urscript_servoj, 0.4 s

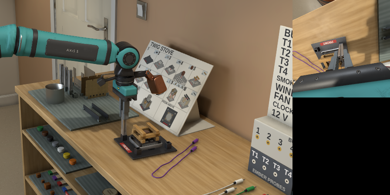R joints 31 -4 105 0 78 -5, 538 -285 109, 0 -1 -100, 43 91 -1, 16. Base. Camera -669 -1296 795, 74 56 -36, 62 -79 4
servoj([0.5360, -0.0673, 1.8328, -0.0079, 1.3683, -0.0952])
rq_move(219)
set_base([0.000, 0.000, 0.0000])

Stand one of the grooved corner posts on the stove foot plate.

servoj([0.5354, -0.0660, 1.8339, -0.0076, 1.3669, -0.0947])
rq_move(184)
